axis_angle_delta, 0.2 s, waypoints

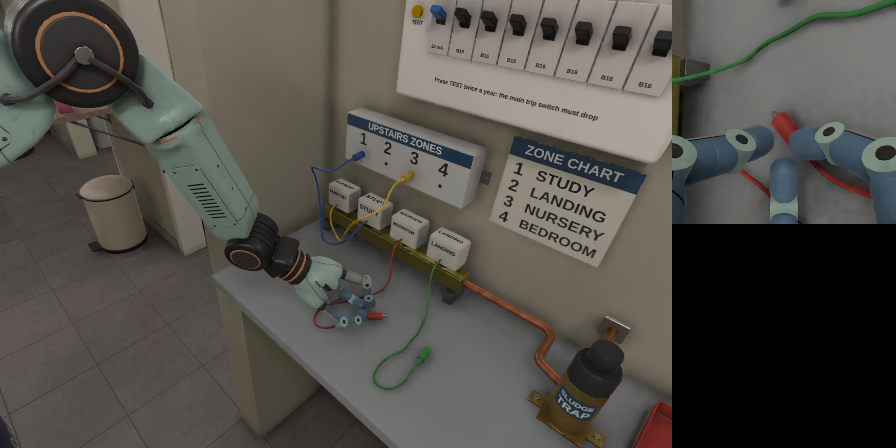R 579 -277 35, 50 -59 -63, -41 49 -77, 11, tips 0 -16 144, 11 6 143, -11 6 142. Camera 118 -540 584, 67 48 -56, 60 -80 3

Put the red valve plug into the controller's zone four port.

position: 0.8 -0.8 -1.3; rotation: 0.00 0.00 -1.00 1.0; gripper: 1.1; thumb: 0.0 -0.5 0.3; index: 0.6 0.4 0.4; middle: -0.6 0.4 0.4
